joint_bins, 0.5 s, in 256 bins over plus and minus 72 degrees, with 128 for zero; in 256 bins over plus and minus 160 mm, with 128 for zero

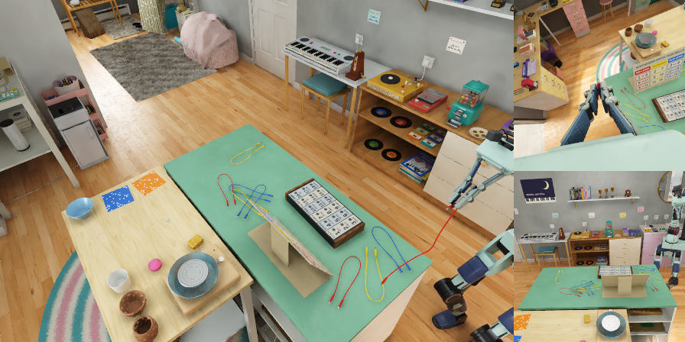R joints 25 5 18 64 13 69 -20, 597 -17 655, 69 15 -71, 21 -98 0, 8. Torso joints 344. Base. Camera 1234 405 1342, -17 -71 -68, -96 28 -6

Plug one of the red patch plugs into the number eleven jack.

128 128 128 128 128 128 128 0 128 107 89 134
